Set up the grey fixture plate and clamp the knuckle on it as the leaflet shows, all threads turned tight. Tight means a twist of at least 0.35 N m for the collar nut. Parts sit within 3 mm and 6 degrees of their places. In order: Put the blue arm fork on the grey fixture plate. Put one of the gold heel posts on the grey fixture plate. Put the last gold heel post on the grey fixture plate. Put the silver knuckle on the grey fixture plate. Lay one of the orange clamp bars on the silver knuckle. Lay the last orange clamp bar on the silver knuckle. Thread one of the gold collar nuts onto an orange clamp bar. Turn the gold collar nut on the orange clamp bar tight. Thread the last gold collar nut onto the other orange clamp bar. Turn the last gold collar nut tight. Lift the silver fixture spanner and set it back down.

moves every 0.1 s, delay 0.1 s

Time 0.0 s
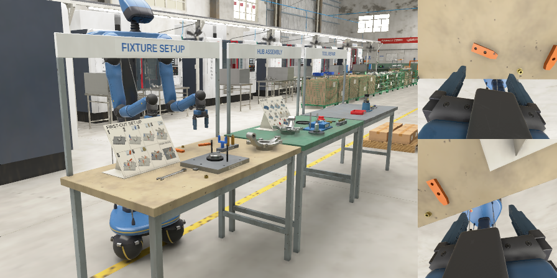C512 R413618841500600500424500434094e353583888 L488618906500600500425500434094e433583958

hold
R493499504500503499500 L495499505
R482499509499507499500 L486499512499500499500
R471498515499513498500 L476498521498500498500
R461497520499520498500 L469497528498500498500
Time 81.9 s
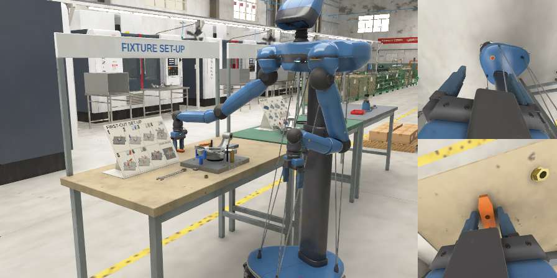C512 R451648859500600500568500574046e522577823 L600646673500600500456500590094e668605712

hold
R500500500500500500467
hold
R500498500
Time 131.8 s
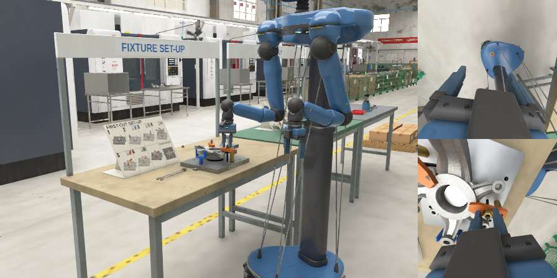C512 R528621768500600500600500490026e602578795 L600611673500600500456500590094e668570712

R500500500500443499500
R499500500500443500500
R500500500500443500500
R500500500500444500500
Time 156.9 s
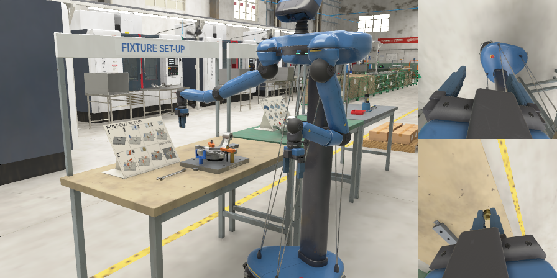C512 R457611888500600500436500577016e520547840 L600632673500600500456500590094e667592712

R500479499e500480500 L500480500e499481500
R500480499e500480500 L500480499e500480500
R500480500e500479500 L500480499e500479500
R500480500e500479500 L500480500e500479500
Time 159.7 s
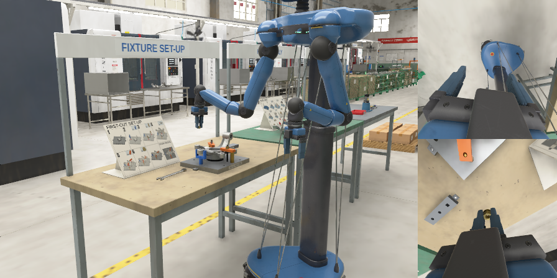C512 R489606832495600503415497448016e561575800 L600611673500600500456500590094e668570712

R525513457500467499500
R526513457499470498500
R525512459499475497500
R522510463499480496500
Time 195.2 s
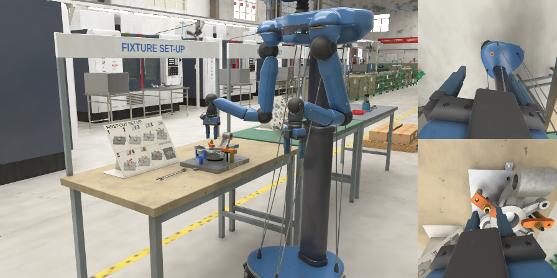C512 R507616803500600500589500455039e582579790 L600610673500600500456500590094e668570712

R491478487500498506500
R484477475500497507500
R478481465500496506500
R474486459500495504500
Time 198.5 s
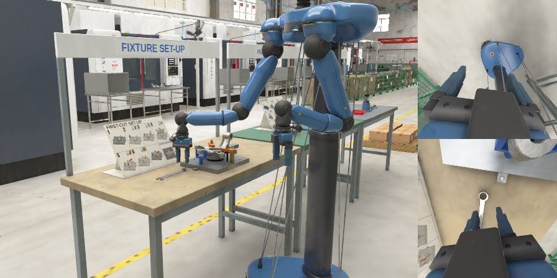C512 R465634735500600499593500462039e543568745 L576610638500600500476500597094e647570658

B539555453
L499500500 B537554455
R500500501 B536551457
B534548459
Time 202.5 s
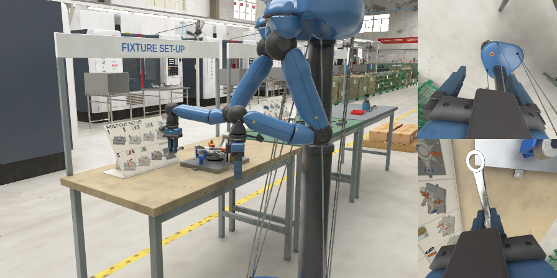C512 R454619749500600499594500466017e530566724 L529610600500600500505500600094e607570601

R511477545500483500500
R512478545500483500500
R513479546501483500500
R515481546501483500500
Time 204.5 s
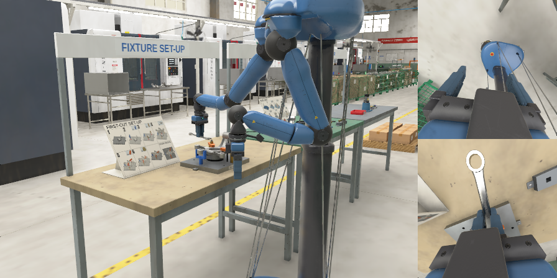C512 R488617824500600500580500560017e536552760 L529610600500600500505500600094e607570601

hold
hold
R500504498
R500509497500501500500
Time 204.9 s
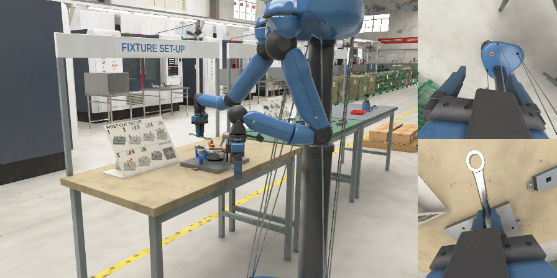C512 R488617824500600500580500560017e536552760 L529610600500600500505500600094e607570601

R500509498
R501506499
hold
R503500498
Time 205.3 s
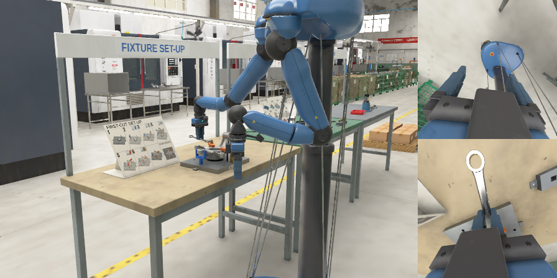C512 R488621823500600500580500560017e536553760 L529610600500600500505500600094e607570601

R503499498
R503499497
R503499497
R505500497
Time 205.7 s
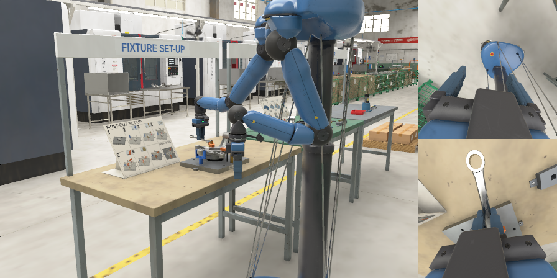C512 R490621822500600500580500559017e537554758 L529610600500600500505500600094e607570601

R505499496
R505499496
R505499496
R506499497
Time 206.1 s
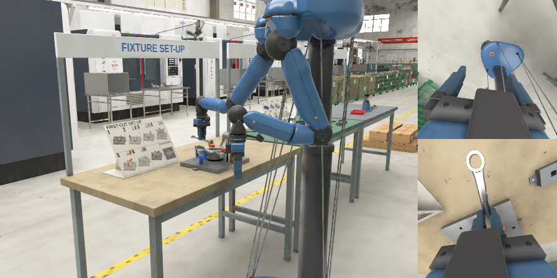C512 R492621821500600500580500559017e539557756 L529610600500600500505500600094e607570601

R506499500500505500500
R508500504500510499500
R509500505500513500500
R511500506500515500500
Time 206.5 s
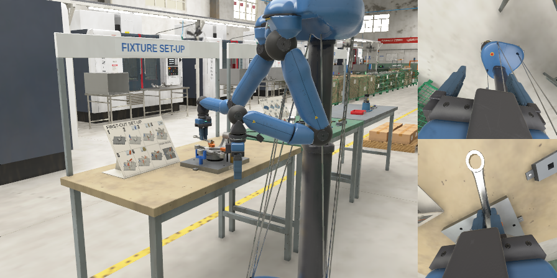C512 R495621822500600500587500549017e540558756 L529611600500600500505500600094e607570601

R512500506500516500500
R512500505500516500500
R510500504500513500500
R508500503500510499500
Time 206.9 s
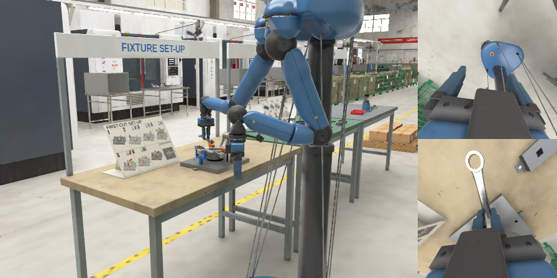C512 R498621823499600500595501531017e542558757 L529611600500600500505500600094e607570601

R506500502500506499500
hold
hold
R501500500500500499500
R499500500500497499500
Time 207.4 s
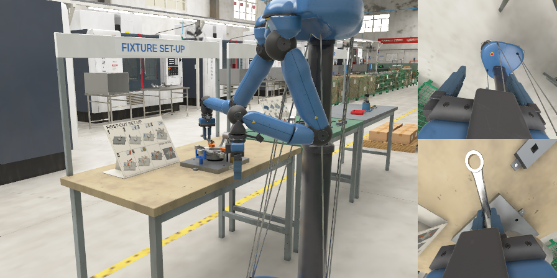C512 R499621824499600500596501527017e543558757 L529611600500600500505500600094e607570601

R497500504
R495499508
R493498512
R492498514
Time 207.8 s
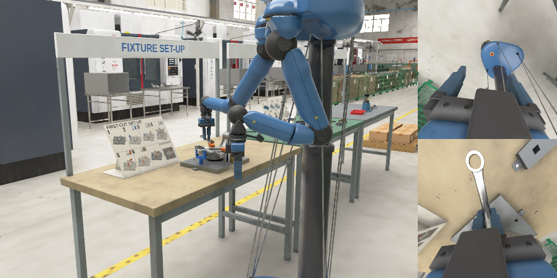C512 R498621825500600499596500529017e540555760 L529611599500600500505500600094e607570601

R495498509
R497494505
R499490501
R500488499
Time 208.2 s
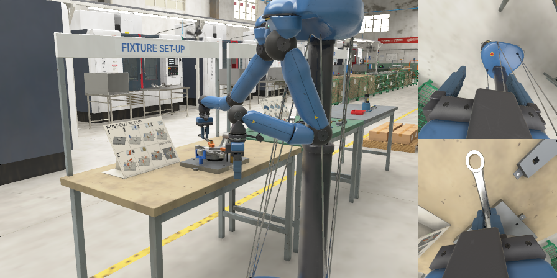C512 R496620829500600499595500530017e539552762 L529610600500600500505500600094e607570601

R500492498
hold
R500500500
hold
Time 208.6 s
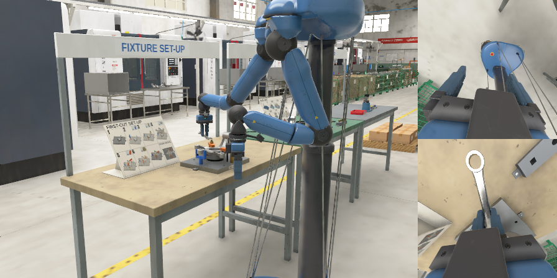C512 R496617829500600500595500530017e539552762 L529610600500600500505500600094e607570601

hold
hold
R501498500
hold
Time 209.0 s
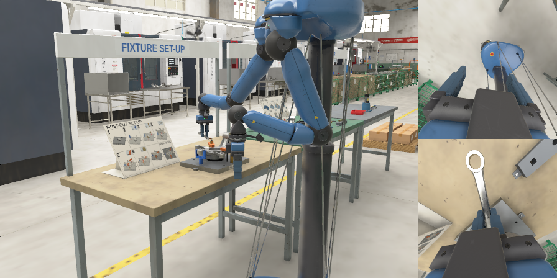C512 R496617829500600500595500530017e539552762 L529610600500600500505500600094e607570601

R500498500
hold
hold
hold
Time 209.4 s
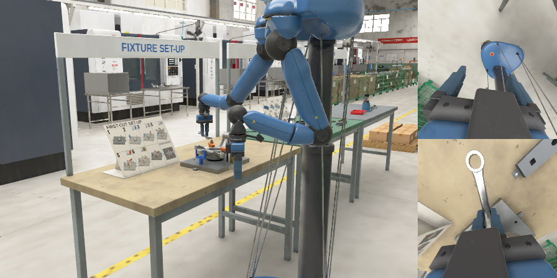C512 R496617829500600500595500530017e539552762 L529610600500600500505500600094e607570601

R506489499500503500500
R515478497500508500500
R527475493500513500500
R538478489500517500500
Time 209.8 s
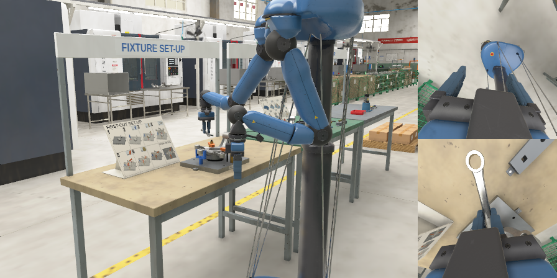C512 R502609828500600500598500519017e543557759 L529610600500600500505500600094e607570601

R543482484500520500500
R544485480500522500500
R543489477502524501500
R541492475504526502500
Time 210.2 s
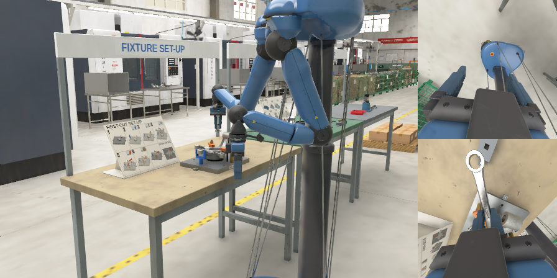C512 R521603819499600502599502485017e554567749 L529610600500600500505500600094e607570601

R538494471505526503500
R537497468505526504500
R534501465504526504500
R531505463502525503500
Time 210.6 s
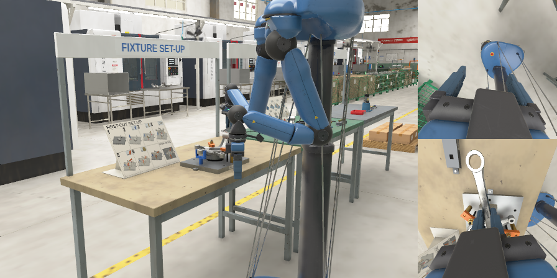C512 R537601806495599511585510448017e565576731 L529610600500600500505500600094e607570601

R527511461499523502500
R523517461496521500500
R516523468494517499500
R510527477492513498500
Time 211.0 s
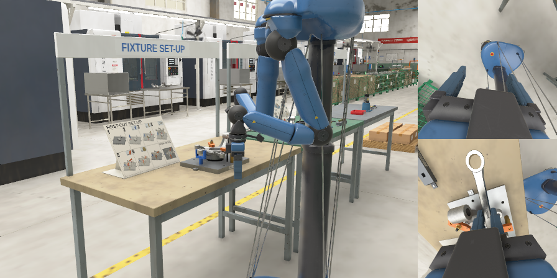C512 R547607791497600509566509426017e571578717 L529610600500600500505500600094e607570601

R505524487493509498500
R502518494495506499500
R500509498
hold
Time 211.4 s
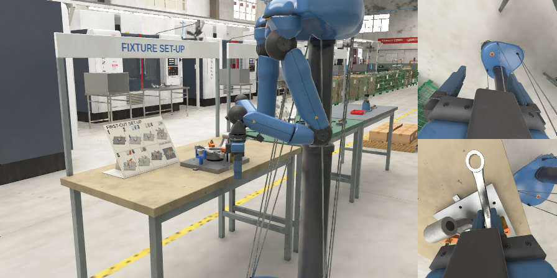C512 R549617786500600500556500417017e572579712 L529610600500600500505500600094e607570601

hold
hold
R501504499500499499500
R501509499
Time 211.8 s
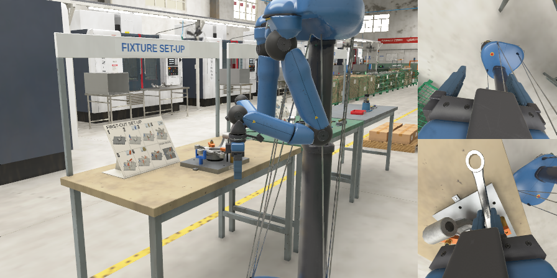C512 R549617785500600500557500418017e572579712 L529610600500600500505500600094e607570601

R500509499
R500506499
R500503498
R499500497
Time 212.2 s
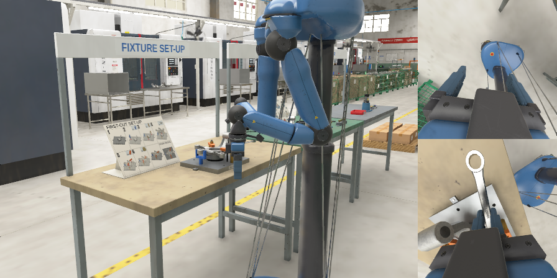C512 R549621785500600500557500418017e573579711 L529610600500600500505500600094e607570601

R498499497
R497499497
R497499497
R497500496
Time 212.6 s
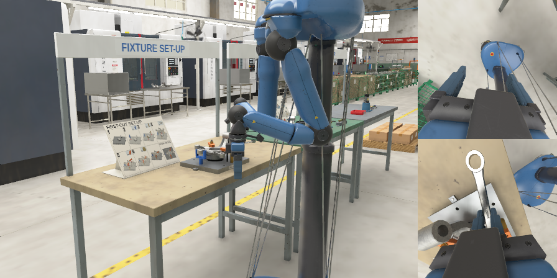C512 R548620784501600501557500418017e573579710 L529610600500600500505500600094e607570601

R495500494499499501500
R495498494
R496498494
R497500494500501500500
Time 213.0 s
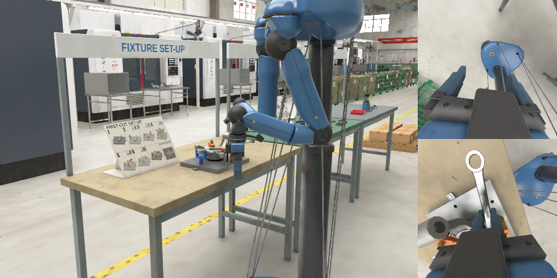C512 R546620782501600500557500418017e573579709 L529610600500600500505500600094e607570601

R500500493500505500500
R503499492500510500500
R505499491499512500500
R506499489499515500500
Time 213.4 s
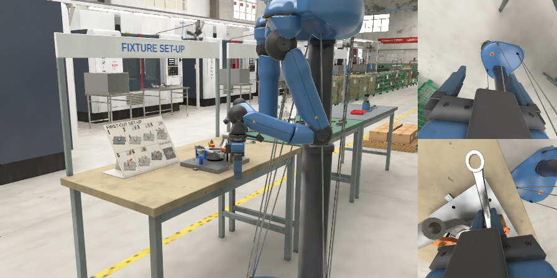C512 R547621779500600500547500412017e575579705 L529610600500600500505500600094e607570601

R506499488499516500500
R505499488499516500500
R504499490499513500500
R503499492499510500500
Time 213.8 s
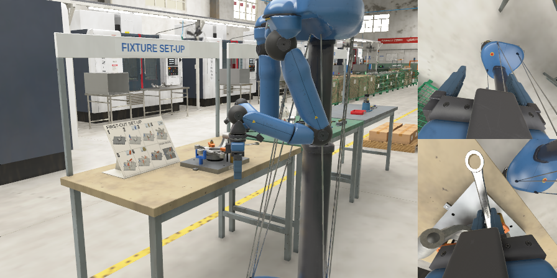C512 R549621775500600500528500404017e576579701 L529610600500600500505500600094e607570601

R502499494
hold
hold
R501499499499499500500
R501499501499497500500
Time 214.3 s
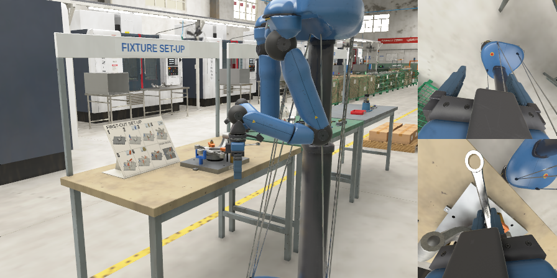C512 R549621774500600500525500403017e576579701 L529610600500600500505500600094e607570601

R504499503
R508499505
R512499507
R513499507
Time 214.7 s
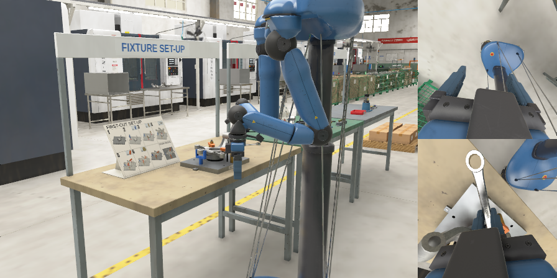C512 R551621776500600500527500404017e575579702 L529611600500600500505500600094e607570601

R509497505
R504494502
R501490501
R500489500
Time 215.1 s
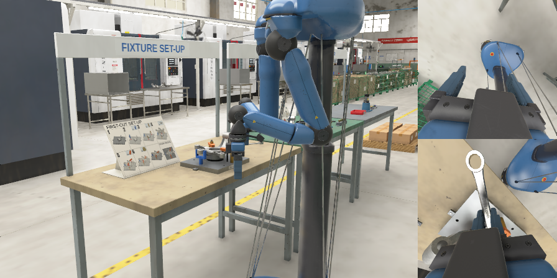C512 R554619778500600499527499404017e575579703 L529610600500600500505500600094e607570601

R500493500
hold
hold
R500499500
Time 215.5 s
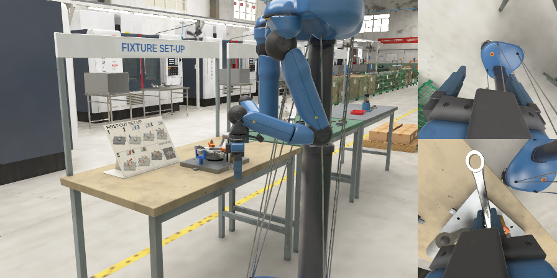C512 R554617778500600500527500404017e575579704 L529610600500600500505500600094e607570601

R499497500501500500500
R492487500503499501500
R483477499505497502500
R470473496507496503500
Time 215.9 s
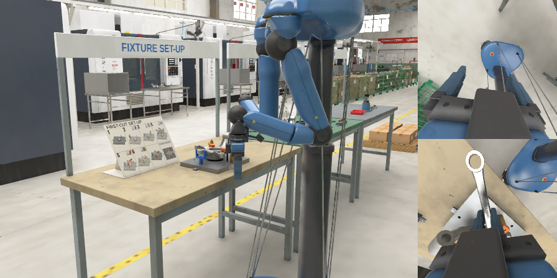C512 R552613778499600503528503404017e575579704 L529610600500600500505500600094e607570601

R458473493507495504500
R452477489506494505500
R450481487505494506500
R449485485503494506500
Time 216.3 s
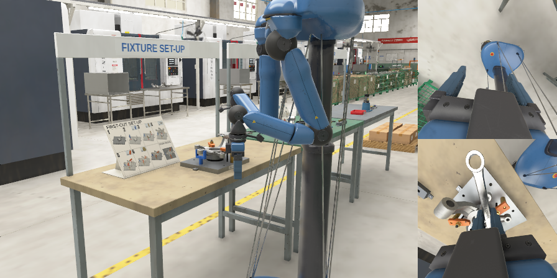C512 R533602774493599513535515408017e575579706 L529610600500600500505500600094e607570601

R449489483502493505500
R450493481500492504500
R450496478499492503500
R450499476498492501500
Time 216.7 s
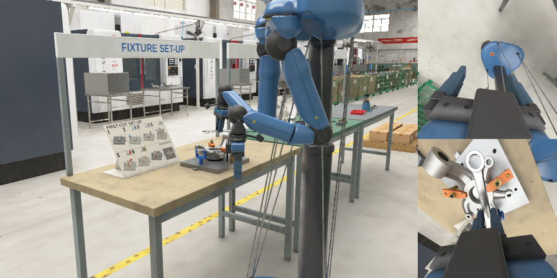C512 R511598766485598514544519412017e570579711 L529610600500600500505500600094e607570601

R451503475497492499500
R453507473496491498500
R455510472496491497500
R458513471496492495500
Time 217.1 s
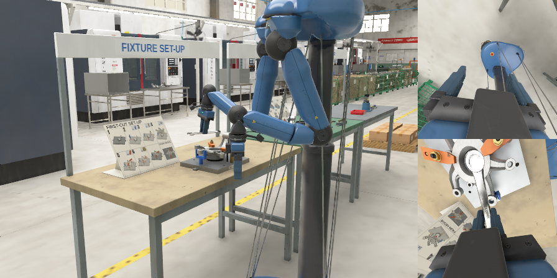C512 R489600754486599508556514418017e559577716 L529610600500600500505500600094e607570601

R460516470495492493500
R462520470496492492500
R464524471497492492500
R466528471498493495500
